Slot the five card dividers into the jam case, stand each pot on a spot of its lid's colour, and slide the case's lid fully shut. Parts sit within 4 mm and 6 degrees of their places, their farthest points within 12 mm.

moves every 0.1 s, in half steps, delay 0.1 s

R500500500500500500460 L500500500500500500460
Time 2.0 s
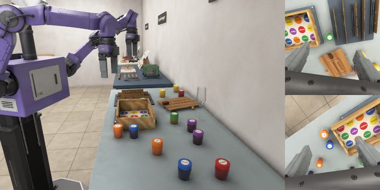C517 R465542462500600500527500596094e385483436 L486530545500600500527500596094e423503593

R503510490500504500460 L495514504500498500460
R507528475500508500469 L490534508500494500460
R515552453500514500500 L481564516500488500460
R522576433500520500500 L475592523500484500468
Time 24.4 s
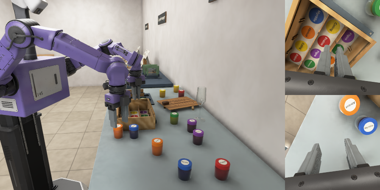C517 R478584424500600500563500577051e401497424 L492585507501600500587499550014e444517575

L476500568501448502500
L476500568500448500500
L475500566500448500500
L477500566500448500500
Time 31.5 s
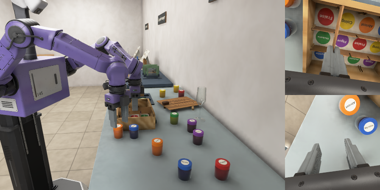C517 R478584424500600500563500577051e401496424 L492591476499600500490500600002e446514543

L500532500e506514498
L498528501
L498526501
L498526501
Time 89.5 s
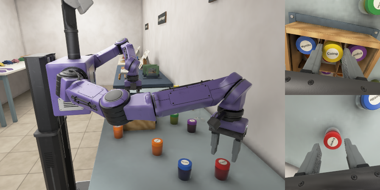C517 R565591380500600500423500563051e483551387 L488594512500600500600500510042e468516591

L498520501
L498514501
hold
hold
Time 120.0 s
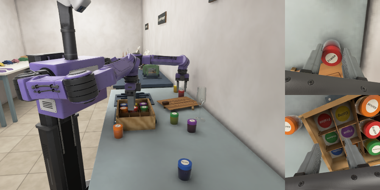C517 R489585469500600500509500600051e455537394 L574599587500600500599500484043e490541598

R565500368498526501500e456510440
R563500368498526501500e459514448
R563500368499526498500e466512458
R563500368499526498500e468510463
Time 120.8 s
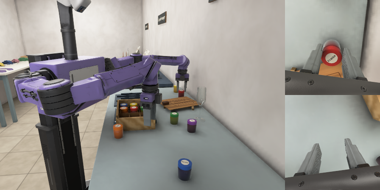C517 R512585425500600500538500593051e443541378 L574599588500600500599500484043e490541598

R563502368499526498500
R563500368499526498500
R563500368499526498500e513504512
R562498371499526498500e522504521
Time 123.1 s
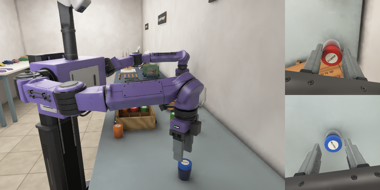C517 R533591382500600500563500577051e450544386 L572585586500600500599500483043e489539599

L424432410500512500500
L414462395500514500500
L406484387501514502500
L405494383499516503500
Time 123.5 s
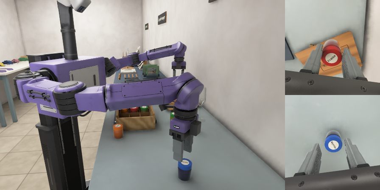C517 R533591382500600500563500577051e450544386 L563575574501600500598499478043e486541601

L402498382499516503500
L402500382498516501500
L402500382498516501500
L402500382499514503500
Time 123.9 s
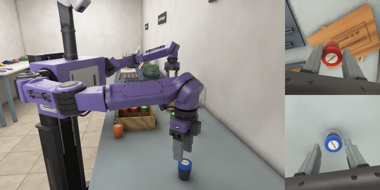C517 R533591382500600500563500577051e450544386 L548575556501600500595500470043e483543603

L402500382499516503500
L400500381499516503500
L400500381500516500500
L400500381498514501500
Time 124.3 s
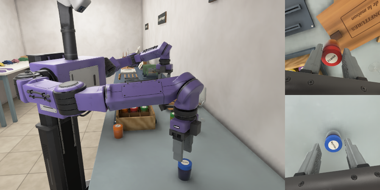C517 R533591382500600500563500577051e450544386 L532575535500600500592500461043e486539601

L400500383499514503500e542450459
L402500382499516503500
L402500382499516503500
L402500382498516501500
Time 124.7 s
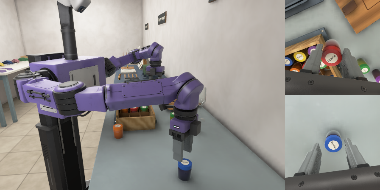C517 R533591382500600500563500577051e450544386 L517574516500600500589500454043e493530594

L400502381498516501500
L400500381498516501500e550428400
L400502383499516503500e548432385
L400502383499516503500e542436375
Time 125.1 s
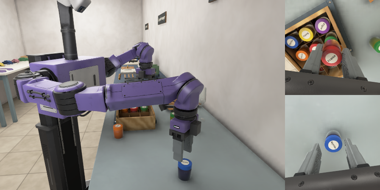C517 R533591382500600500563500577051e450544386 L502574498501600500584500446043e501518579

L402502382499514503500e534440365
L403500384498514501500e523446361
L412500396498514501500
L423500413498512501500
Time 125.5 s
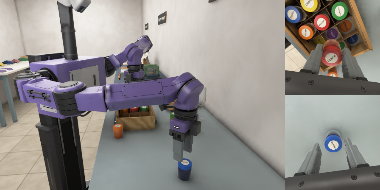C517 R533591382500600500563500577051e450544386 L490575482500600501581500441043e505511563

L448506441
L469514467
L486538486
L494558496e519528484
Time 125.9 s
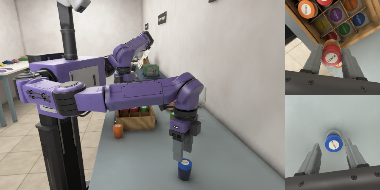C517 R533591381500600500563500577051e450544386 L480575470501600501577500437043e506506549

L497568499
L500564500
L500544500
hold
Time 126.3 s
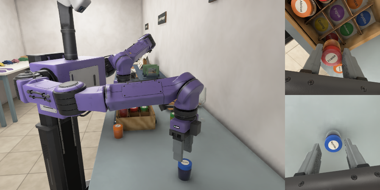C517 R533591381500600500563500577051e450544386 L480586470500600500577500437043e509511546

hold
hold
hold
L498510501
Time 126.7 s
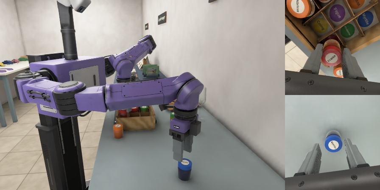C517 R533591381500600500563500577051e450544386 L480588470500600500577500437043e509512545

L498522501499502503500
L499532503
L501536502
L501534502500500500500
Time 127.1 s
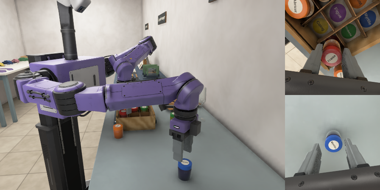C517 R533591381500600500563500577051e450544386 L480592470499600500577500436043e510514545

L500530500
L497526499
L498522501
L500514500
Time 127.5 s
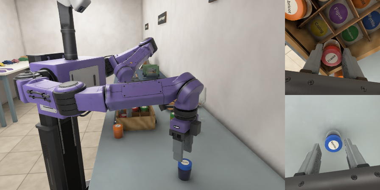C517 R533591381500600500563500577051e450544386 L480596470499600500577500436043e511515544

hold
hold
hold
L500500500500500500503
hold
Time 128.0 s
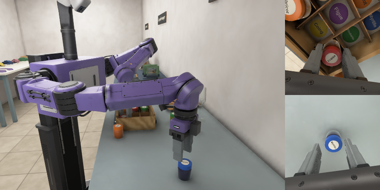C517 R533591382500600500563500577051e450544386 L480597470499600500577500436046e511516543

R500506500 L500482500e498496505
R500516500 L500448500e491482515
R501526502 L500426500e487472521
R501534502 L501428502
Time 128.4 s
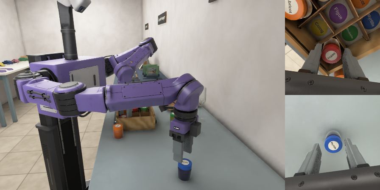C517 R533593382500600500563500577051e450544386 L480592470499600500577500436046e510514545

R501538502 L508450514500498500505
R500536500 L521472535500496500500
R500528500 L539488564500492500500
L555496592500490500500e487528617
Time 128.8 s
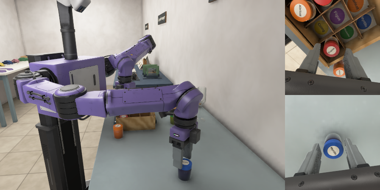C517 R533598381500600500563500577051e450547386 L482585474500600499578500438051e509512552

R499508503498500501489 L568500613500488500500e478544641
L573500621500486500500e465558653
R500500500 L576500627502486499500e452568652
L576500627502484499500e440576643
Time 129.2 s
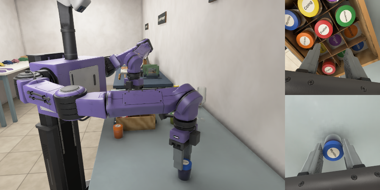C517 R533599382500600499563500577043e450547386 L493585492499600499582500443051e504520576

L576500627502484499500e429582633
L576502627502486499500e424592615
L576502627502486499500
L578502628503486501500
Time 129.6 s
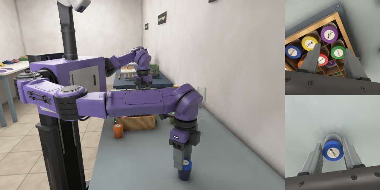C517 R534599382500600499563500577043e450547386 L505585512500600498587499450051e492534596

L578502628503484501500
L578502628502484499500
L576502629504484498500
L576502629504486498500
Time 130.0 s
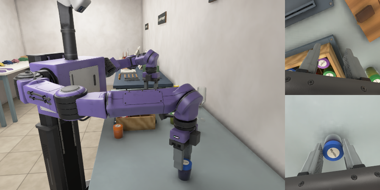C517 R534599382500600499563500577043e450547386 L517585532499600498591500458051e479548606

L579500630504486498500
L579500630502484499500
L579500630502484499500
L579502630502484499500
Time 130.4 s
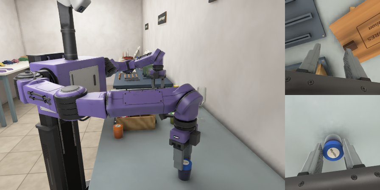C517 R533599382500600499563500577043e450547386 L529585552500600498594500465051e472556608

L579502630502484499500
L579500630502484499500
L577500631502484499500
L577500631502486499500
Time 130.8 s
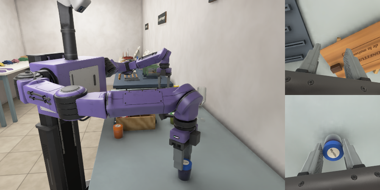C517 R533599382500600499563500577043e450547386 L540585570499600498596500472051e470558609

L578500628502486499500
L578498628504486498500
L578498628504484498500
L579498630504484498500
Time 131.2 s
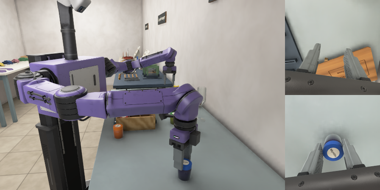C517 R533599382500600499563500577043e450547386 L553585593499600498598501480051e474554607

L578498628502484499500
L576500627502484499500
L568500613501486497500
L556504594503488497500
